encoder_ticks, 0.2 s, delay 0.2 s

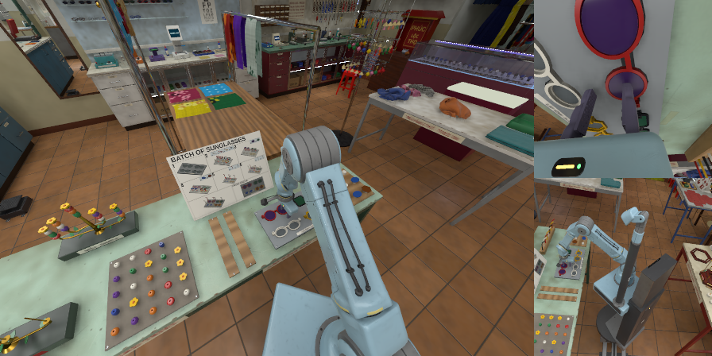R joints -38 47 -11 106 9 32 53, 495 253 21, 0 0 -100, 72 69 0, 40. Torso joints 550. Base. Head 15 46. Camera 18 205 713, 67 18 -72, 26 -97 0
1616,2587,1925,3259,2150,2411,2654,40,550,0,0,2048,2216,2571

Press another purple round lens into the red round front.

1619,2595,1928,3256,2154,2406,2654,40,550,0,0,2048,2215,2571
